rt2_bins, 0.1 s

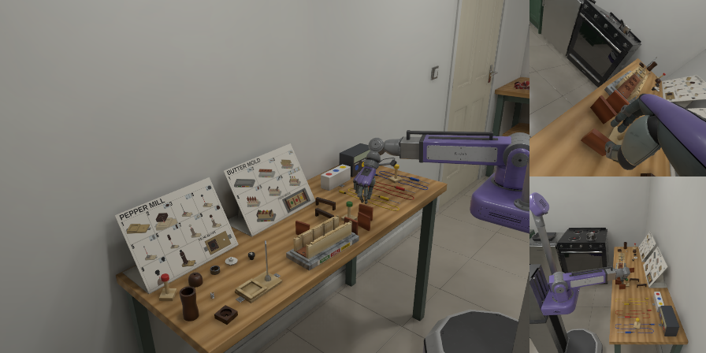R 545 269 960, 0 0 -100, -4 100 0, 24, tips 15 28 122, 24 67 123, 6 67 123, -8 31 78, -18 32 71. Base. Camera -353 1833 1865, 63 -66 -40, -74 -67 -5

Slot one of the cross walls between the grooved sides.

0 128 128 125 128 128 128 187 128 128 128 128 128 128 128 128 128 128 128 128 128 128 128 128 128 128
